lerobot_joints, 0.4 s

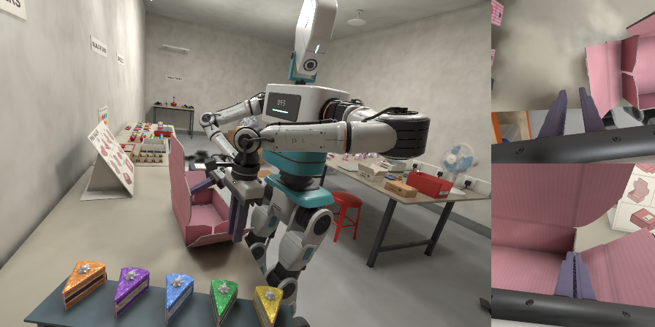R joints 64 28 -126 117 -13 -94 123, 451 -130 806, 88 -4 -48, -5 -100 0, 2. L joints 89 58 -100 103 88 -77 43, 449 286 884, 0 -4 -100, -4 -100 4, 24. Torso joints 386. Base. Camera 713 723 1236, -50 -82 -29, -87 48 13
{"right_j1.pos": 63.8, "right_j2.pos": 28.2, "right_j3.pos": -125.8, "right_j4.pos": 117.2, "right_j5.pos": -12.5, "right_j6.pos": -94.3, "right_j7.pos": 122.8, "right_grip.pos": 1, "left_j1.pos": 88.6, "left_j2.pos": 57.7, "left_j3.pos": -100.5, "left_j4.pos": 103.4, "left_j5.pos": 88.0, "left_j6.pos": -77.5, "left_j7.pos": 43.3, "left_grip.pos": 19, "t1.pos": 385.6, "forward.pos": 0.0, "left.pos": 0.0, "turn_left.pos": 0.0}

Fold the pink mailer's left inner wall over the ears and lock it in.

{"right_j1.pos": 63.0, "right_j2.pos": 27.7, "right_j3.pos": -126.5, "right_j4.pos": 116.5, "right_j5.pos": -13.4, "right_j6.pos": -94.4, "right_j7.pos": 123.3, "right_grip.pos": 0, "left_j1.pos": 83.8, "left_j2.pos": 53.4, "left_j3.pos": -100.1, "left_j4.pos": 102.8, "left_j5.pos": 89.0, "left_j6.pos": -69.9, "left_j7.pos": 46.1, "left_grip.pos": 19, "t1.pos": 385.0, "forward.pos": 0.0, "left.pos": 0.0, "turn_left.pos": 0.0}
